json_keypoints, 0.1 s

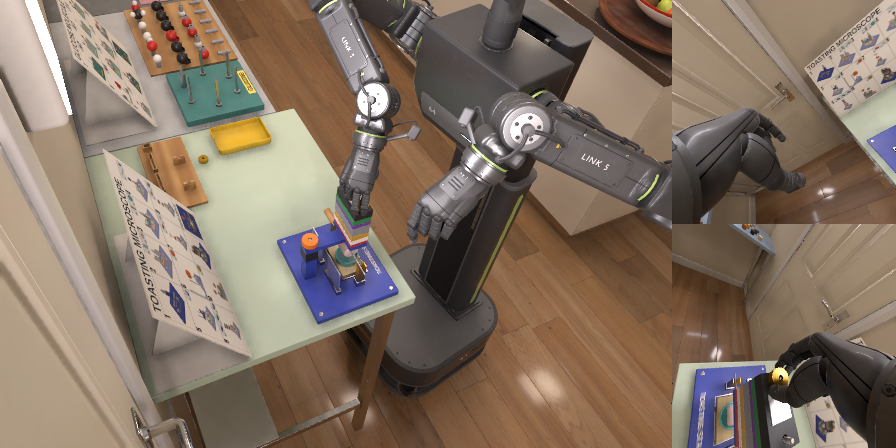R 419 71 247, -2 -1 -100, 79 61 -2, 19, tips 12 24 104, 20 56 105, 6 55 105, -8 34 49, -18 33 44. L 472 281 419, 0 0 -100, -100 4 0, 33, tips 13 -8 105, 12 -70 105, 5 -37 62, -9 -34 56, -18 -32 50. Base. Camera 926 605 1046, -41 -50 -76, -81 58 6
{"right": {"points": [420.7, 72.4, 366.9, 403.3, 58.9, 247.4, 433.9, 82.7, 246.5], "thumb": [12.2, 24.0, 104.4], "index": [20.2, 55.5, 105.1], "middle": [5.5, 55.2, 104.8], "ring": [-8.5, 34.0, 49.4], "little": [-17.9, 33.3, 44.5]}, "left": {"points": [472.0, 281.4, 539.2, 445.2, 282.2, 419.3, 498.0, 280.0, 419.2], "thumb": [13.0, -7.9, 104.5], "index": [12.4, -70.2, 105.3], "middle": [5.5, -36.7, 62.1], "ring": [-8.6, -33.7, 55.7], "little": [-18.2, -32.5, 49.9]}, "base": [0.0, 0.0, 0.000]}

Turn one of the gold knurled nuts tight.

{"right": {"points": [419.2, 71.0, 367.4, 407.0, 70.2, 247.4, 430.6, 71.8, 247.4], "thumb": [14.4, 38.0, 100.4], "index": [18.6, 47.8, 103.2], "middle": [5.3, 48.1, 102.2], "ring": [-8.5, 35.1, 48.0], "little": [-17.9, 34.2, 43.0]}, "left": {"points": [471.8, 280.5, 539.4, 445.2, 281.4, 419.5, 497.8, 279.3, 419.4], "thumb": [12.9, -8.3, 104.5], "index": [12.4, -70.3, 105.3], "middle": [5.5, -36.7, 62.2], "ring": [-8.6, -33.7, 55.9], "little": [-17.4, -32.3, 49.3]}, "base": [0.1, -0.2, 0.000]}
